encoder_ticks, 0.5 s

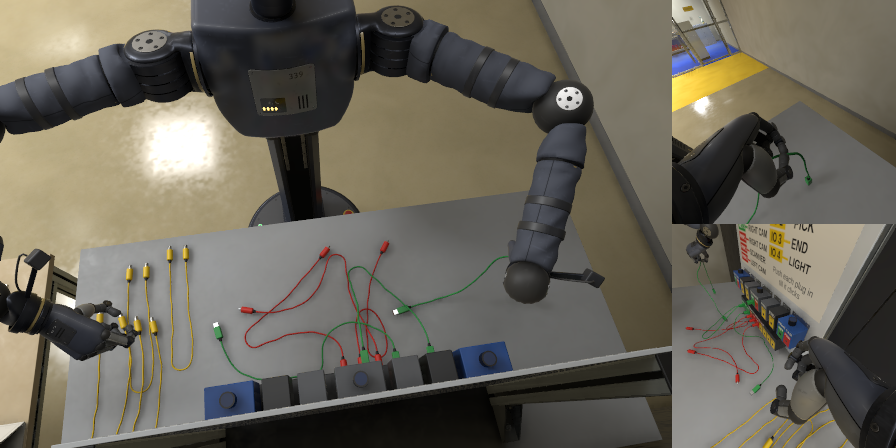R joints 99 76 -107 88 136 -62 -32, 491 -351 294, -29 37 -88, 78 62 0, 14, tips 17 26 106, 18 68 107, 6 43 74, -10 40 66, -22 40 59. L joints 97 53 -118 81 82 -110 -163, 484 495 232, 14 42 -90, 95 -31 0, 0, tips 17 -38 107, 20 -49 107, 6 -45 63, -10 -43 56, -22 -41 51. Torso joints 853. Base. Camera 709 10 1108, -40 7 -91, 15 99 1
3173,2911,830,3049,3591,1340,1689,14,17,26,106,18,68,107,6,43,74,-10,40,66,-22,40,59,3155,2648,703,2975,2977,799,194,0,17,-38,107,20,-49,107,6,-45,63,-10,-43,56,-22,-41,51,853,0,0,2048

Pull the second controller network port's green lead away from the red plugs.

3173,2911,830,3049,3591,1340,1689,15,17,26,106,17,68,107,6,43,74,-10,40,66,-21,40,59,3155,2648,703,2975,2977,799,194,0,19,-47,102,21,-42,103,6,-45,64,-10,-44,56,-21,-41,51,854,0,0,2048
